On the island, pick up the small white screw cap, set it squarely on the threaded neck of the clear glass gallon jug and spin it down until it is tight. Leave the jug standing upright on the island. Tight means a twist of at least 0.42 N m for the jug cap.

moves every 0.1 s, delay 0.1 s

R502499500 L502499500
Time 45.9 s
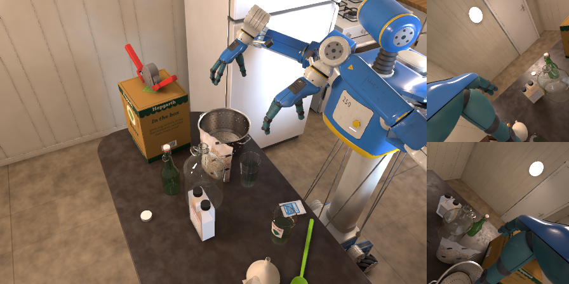C543 R521666517500600500410500457096t515488623i521606624m504606625e552662598 L554647433500600500590500543096t515512623i521394624m504394625e635633394

R502496500 L502496500
R502489500e499491499 L502489500e499491500
R501479500e499481499 L502479500e499481500
R502472500e499474499 L502473500e499475500
R502471500e499474498 L502471500e499475501
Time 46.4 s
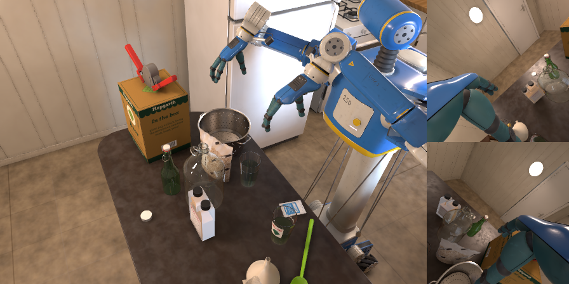C543 R521659517500600500410500457096t515488623i521606624m504606625e552656597 L554640433500600500590500543096t515512623i521394624m504394625e635627394

R502473500e499476498 L502473500e499477501
R502480500e500480500 L502480500e500480499
L501490499
hold
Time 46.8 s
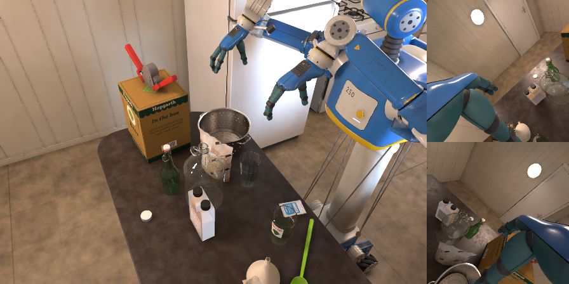C543 R521652518500600500410500457096t515488623i521606624m504606625e552648598 L555633433500600500590500543096t515512623i521394624m504394625e635619394

R501499500
hold
hold
hold
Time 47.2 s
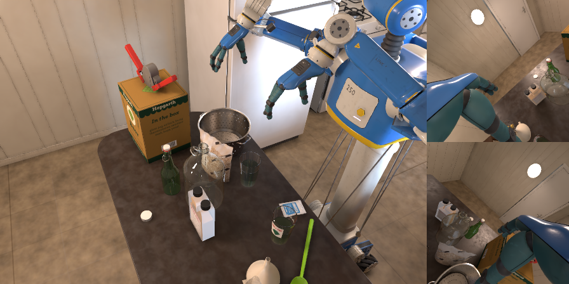C543 R521652518500600500410500457096t515488623i521606624m504606625e552649598 L554633433500600500590500543096t515512623i521394624m504394625e635619394

B500500498
B498501490
B496501479
B493502468
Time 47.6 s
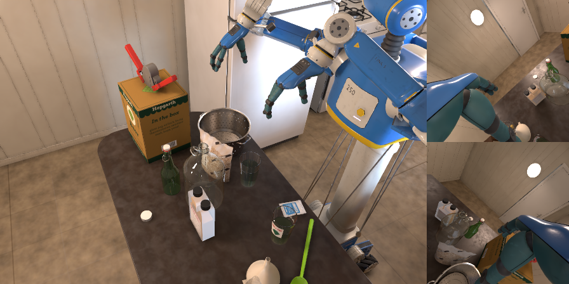C543 R521652520501600500409501459096t515488623i521606624m504606625e556649601 L553633435500600500591500541096t515512623i521394624m504394625e632619395

B491503458
B489504449
B488505440
L503498501 B486505432
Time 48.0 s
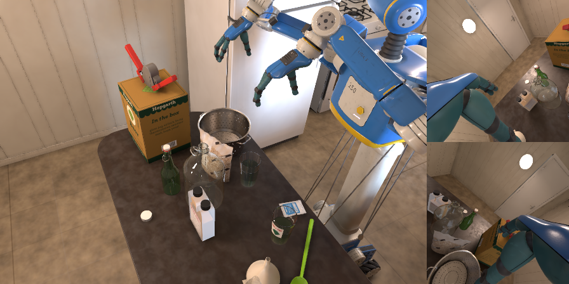C543 R527652539500600500404500471096t515488623i521606624m504606625e573649616 L548633450500600500596500529096t515512623i521394624m504394625e620619401

B485506425
B484506421
B484507418
R502498498 B483507416
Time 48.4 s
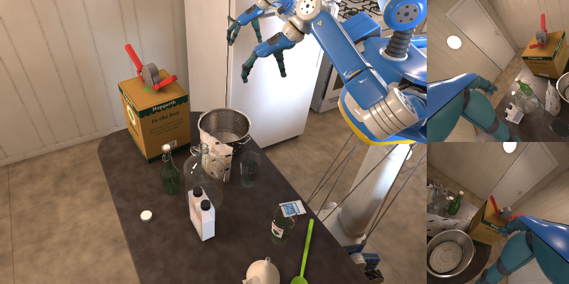C543 R544652573500600500400500495096t515488623i521606624m504606625e604649634 L543633482500600500600500505096t515512623i521394624m504394625e602619414

B483507417
B483506418
B484506422
B485506427
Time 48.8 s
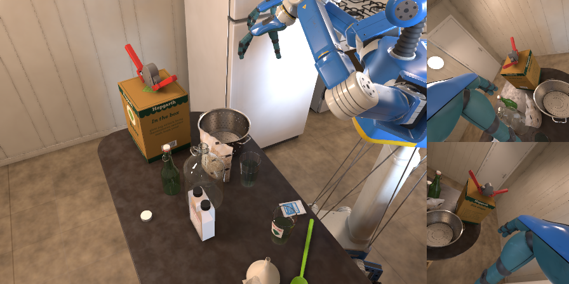C543 R568652599500600500402500519096t515488623i521606624m504606625e641649645 L546633511500600500598500481096t515512623i521394624m504394625e587619432

B487505434
B488504440
B490504450
B492503460
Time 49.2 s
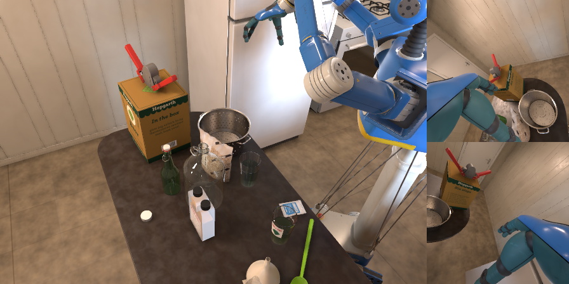C543 R589652615500600500407500535096t515488623i521606624m504606625e669649648 L552633532500600500594500465096t515512623i521394624m504394625e579619447

B494502470
B496501481
B498501491
B500504492
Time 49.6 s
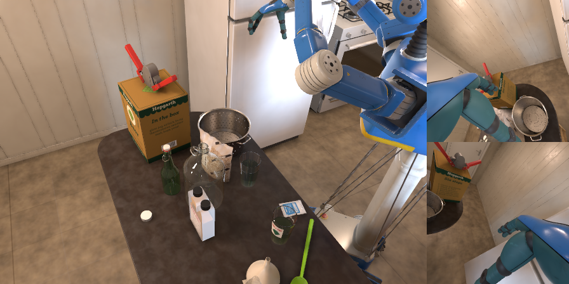C543 R598652620500600500409500541096t515488623i521606624m504606625e679649647 L555633540500600500591500459096t515512623i521394624m504394625e577619453

B500509482
B499515469
B498521457
B498527446
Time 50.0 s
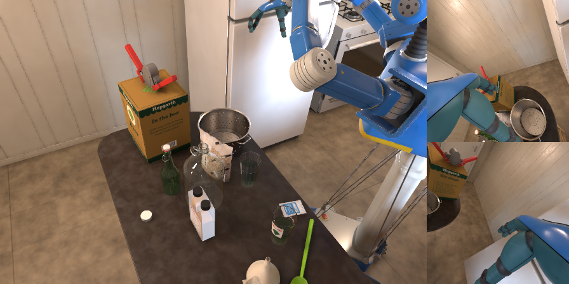C543 R604652622500600499413501549096t515488623i521606624m504606625e687649643 L555633546500600499587500452096t515512623i521394624m504394625e571619457

B499532436
B499534429
B499537423
B498538420
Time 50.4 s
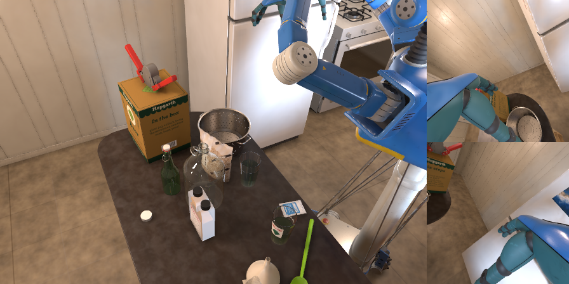C543 R623652623500600500424500565096t515488623i521606624m504606625e708649628 L560633558500600500576500435096t515512623i521394624m504394625e557620468

B498538420
B499537421
B499536426
B499533431
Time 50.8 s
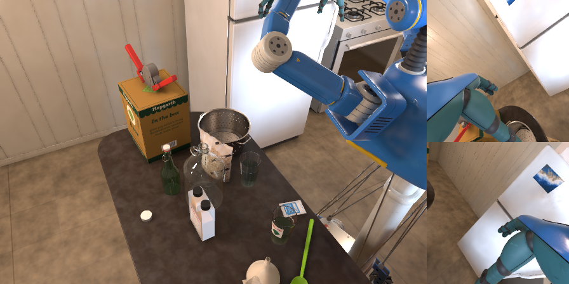C543 R642652622500600500438500579096t515488623i521606624m504606625e728649606 L567633571500600500562500421096t515512623i521394624m504394625e545619486

B498529440
B499524449
B499519460
B499512474
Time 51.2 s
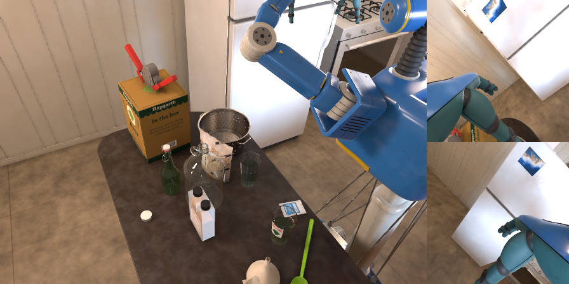C543 R656652617500600500453500588096t515488623i521606624m504606625e739649590 L574633580500600500547500412096t515512623i521394624m504394625e539619498

B499506486
hold
hold
hold
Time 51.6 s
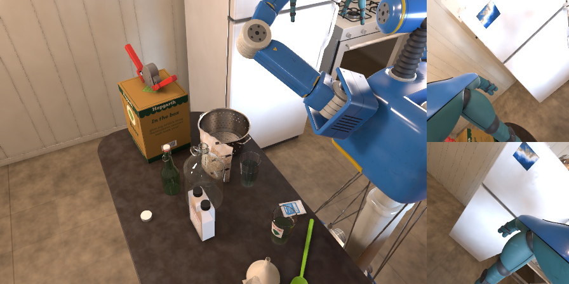C543 R659652617500600500455500590096t515488623i521606624m504606625e740649587 L575633582500600500545500410096t515512623i521394624m504394625e538619501

hold
hold
hold
hold
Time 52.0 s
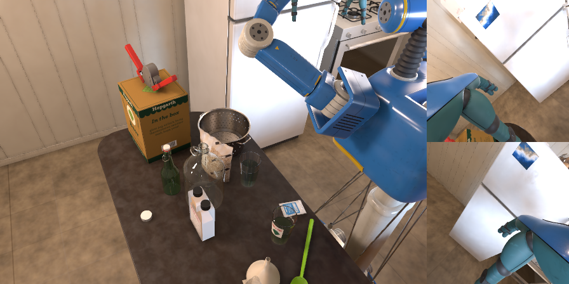C543 R660652617500600500455500590096t515488623i521606624m504606625e740649587 L576633582500600500545500411096t515512623i521394624m504394625e538619500

hold
Li501500500
Li502500500m501500500
Lm502500500
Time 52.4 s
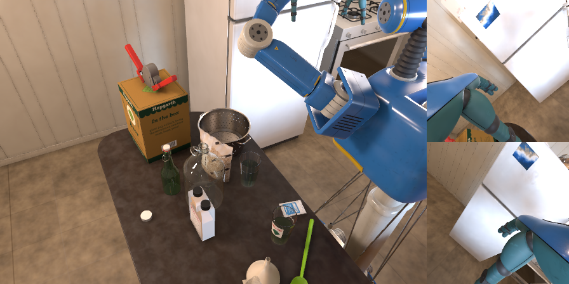C543 R659652617500600500455500590096t515488623i521606624m504606625e740649587 L576633582500600500545500411096t515512623i522395624m504394625e538619500

Li502500500
hold
hold
hold
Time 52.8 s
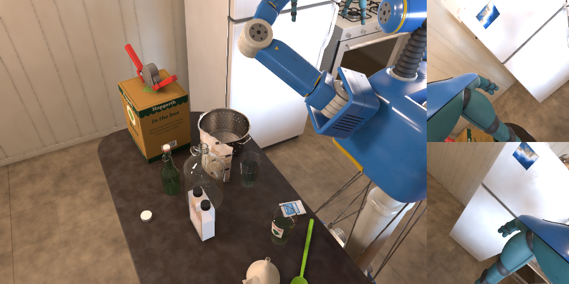C543 R659652617500600500455500590096t515488623i521606624m504606625e740649587 L576633582500600500545500411096t515512623i524395624m506394625e538619500

hold
hold
L497498499
L492496500501500499500e497506500
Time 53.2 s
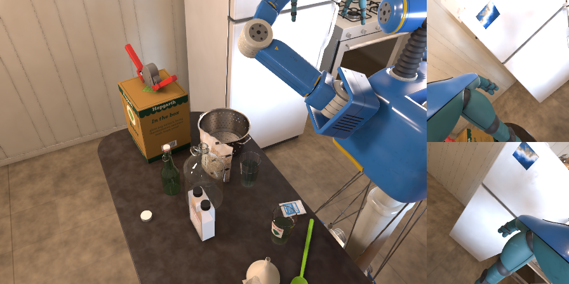C543 R659652617500600500455500590096t515488623i521606624m504606625e740649587 L576633582500600500545500411096t515512623i524395624m506394625e538619500

L485495501502500497500e494511499
L478494501503500496500e491516498
L470494501504499496500e489519496
L462493500505499496500e488522495
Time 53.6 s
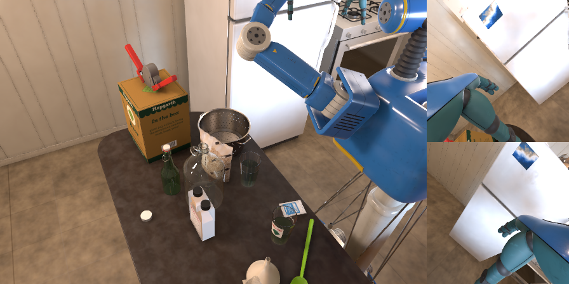C543 R660652617500600500455500590096t515488623i521606624m504606625e740649587 L570631583504600502545501411096t515512623i524395624m506394625e535624499

L454494498505498495500e486526492
L446495495506497495500e486527490
L437498491506495495500e485530486
L428501486506493496500e486532485
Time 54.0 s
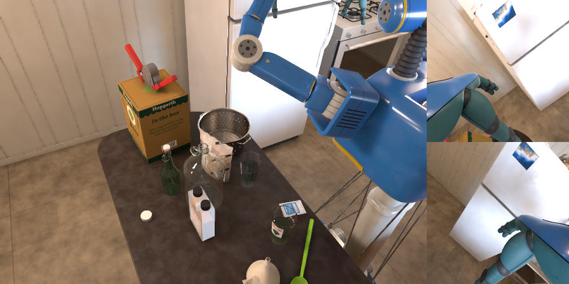C543 R660652617500600500455500590096t515488623i521606624m504606625e740649587 L552629583510599510547504412096t515512623i524395624m506394625e530635495

L420504479505492496500e486533480
L414509471505490497500e487534478
L409513462504489497500e488532472
L407519452503488498500e490533470
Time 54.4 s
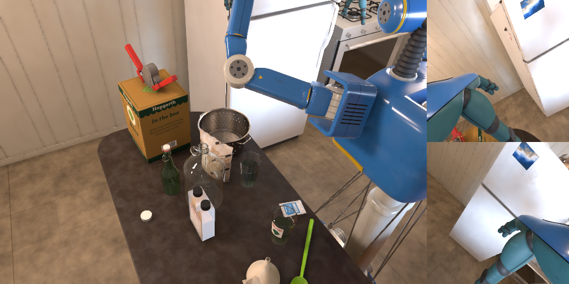C543 R659652617500600500455500589096t515488623i521606624m504606625e740649587 L521632575514597518557507419096t515512623i524395624m506394625e525648486

L407522441502486499500e492531466
L410526431500485500500e494529464
Re499500501 L414527421498485501500e496524463
L421528414497485501500e499521463
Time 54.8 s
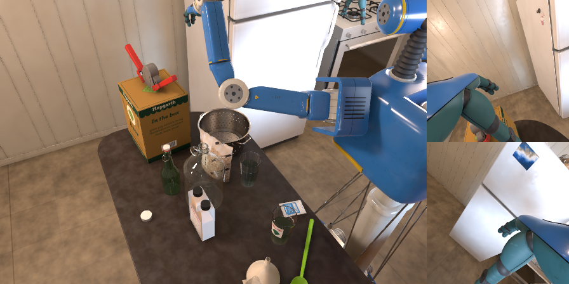C543 R659652617500600500455500589096t515488623i521606624m504606625e740649587 L481642547511597523573508432096t515512623i524395624m506394625e522659472

L431528408496485502500e500518462
L440527404494485502500e502514462
L450523403493486502500e504510463
L459520405493487502500e504505465
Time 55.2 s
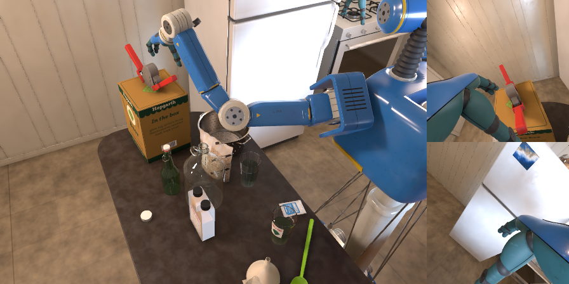C543 R659652617500600500455500589096t515488623i521606624m504606625e740649587 L458652516506598520583506445096t515512623i524395624m506394625e523665457

L468516408492488502500e507504466
L476513413492490502500e507501469
L484508420492491502500e506498473
L490506428492492501500
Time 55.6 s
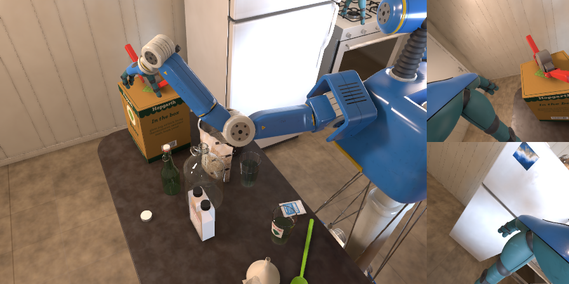C543 R659652617500600500455500589096t515488623i521606624m504606625e740649587 L445659477502599511591503459096t515512623i524395624m506394625e526666444

L494504437493493501500
L497502446494495501500
L499501456495496501500
L501499466495497501500
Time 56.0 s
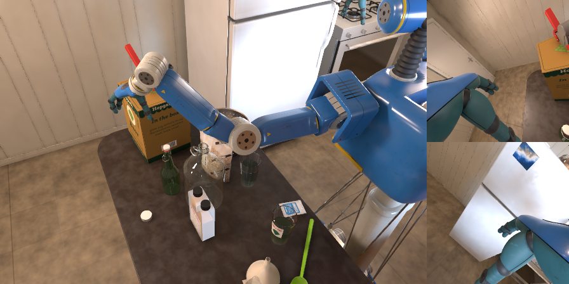C543 R659652617500600500455500590096t515488623i521606624m504606625e740649587 L443661454500600504594501466096t515512623i524395624m506394625e528665437

L502498476496497500500
L502498486
L502498494
hold
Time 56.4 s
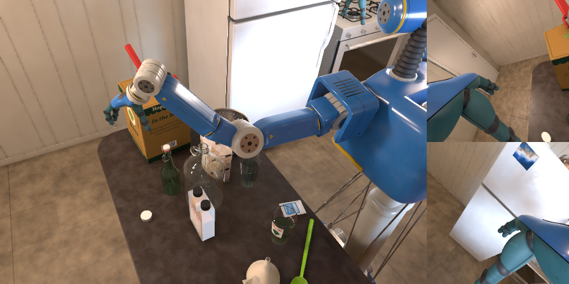C543 R659652617500600500455500590096t515488623i521606624m504606625e740649587 L443661447500600500595500468096t515512623i524395624m506394625e528664435

hold
hold
hold
L502497499
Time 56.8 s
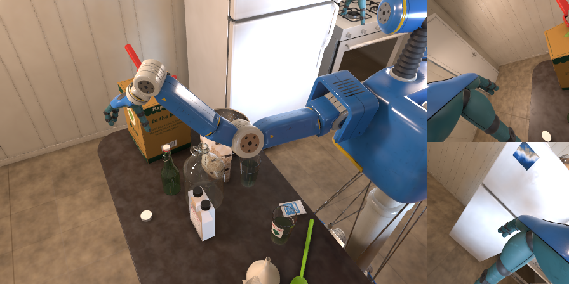C543 R659652617500600500455500590096t515488623i521606624m504606625e740649587 L443661448500600500595500468096t515512623i524395624m506394625e528664435

L503496499
hold
hold
hold
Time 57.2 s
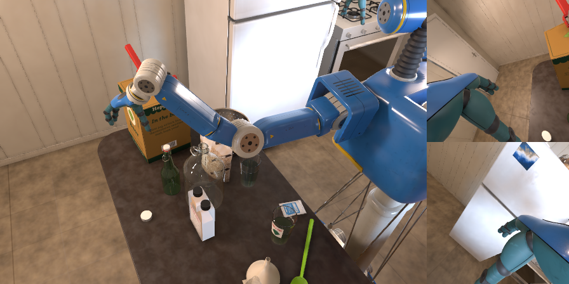C543 R659652617500600500455500589096t515488623i521606624m504606625e740649587 L443661447500600500595500468096t515512623i524395624m506394625e528664435

L502506499t500494501i500509501m500507500
L501516497t500489501i500515501m500512500
L499532494t500486501i500514500m500512500
L498544492t500492500i500504500m500511500
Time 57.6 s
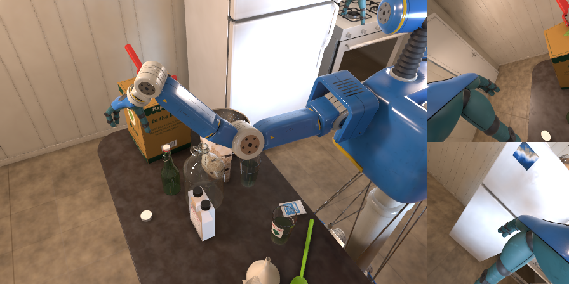C543 R659652617500600500455500590096t515488623i521606624m504606625e740649587 L443665447500600500595500468084t515504624i524407626m506403625e529669434

L497555491t500495500i500502500m500505500
L497557491500500501500i500502500m500501500
L497559490t500492500i500506500m500502500
L497559491t500496500i500501500
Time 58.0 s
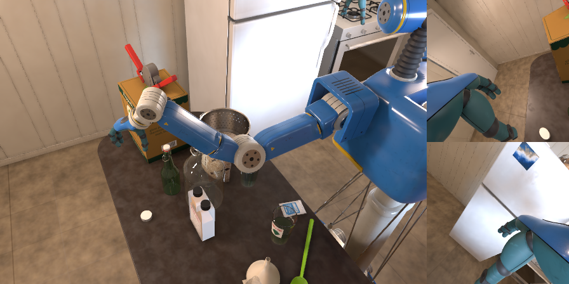C543 R659652617500600500455500590096t515488623i521606624m504606625e740649587 L441686444500600500595500468072t515497624i524411625m506409625e533684433

L497559492t499500500i500499500m500501500
L498559493t500503500
L499560495
L500561497
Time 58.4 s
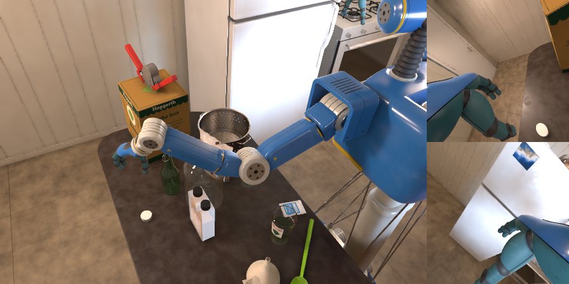C543 R659652617500600500455500589096t515488623i521606624m504606625e740649587 L440710441500600500595500468069t515495624i524411625m506410625e538695433

L501561498
L502560499
L502556499
L501552500
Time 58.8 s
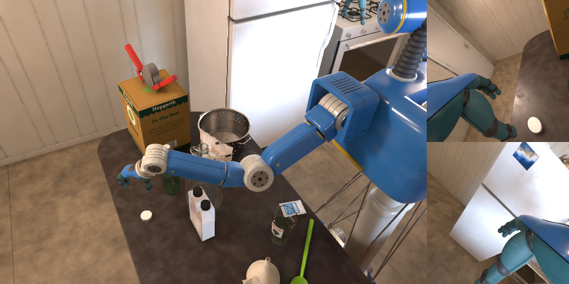C543 R659652617500600500455500590096t515488623i521606624m504606625e740649587 L440734440500600500595500468070t515496624i524411625m506410625e542704435

L501540500
L501528500
L501511500
L502503500
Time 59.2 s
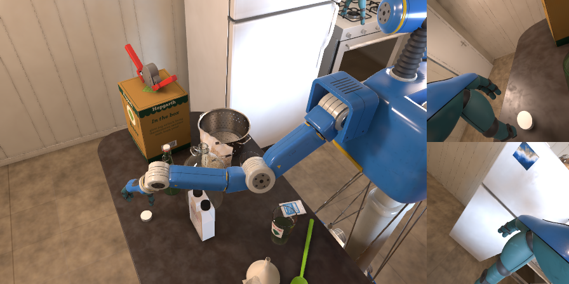C543 R659652617500600500455500590096t515488623i521606624m504606625e740649587 L439749440500600500595500468070t515496624i524411625m506410625e543707437

hold
L502498499
hold
hold
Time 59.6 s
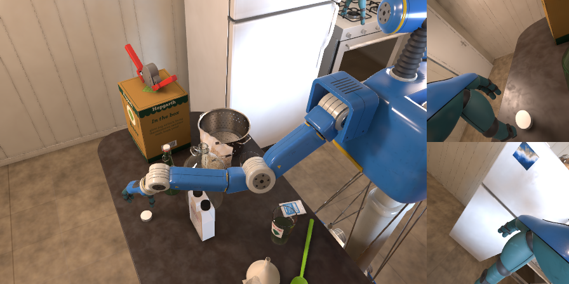C543 R659652617500600500455500590096t515488623i521606624m504606625e740649587 L440749440500600500595500468070t515496624i524411625m506410625e543707437

hold
R503498499
R504498499 L501497499
hold
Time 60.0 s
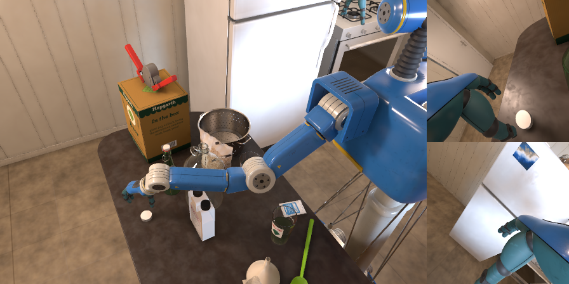C543 R659652617500600500455500590096t515488623i521606624m504606625e740649587 L439749440500600500595500468070t515496624i524411625m506410625e543707437

hold
L501498500
hold
Le500497495
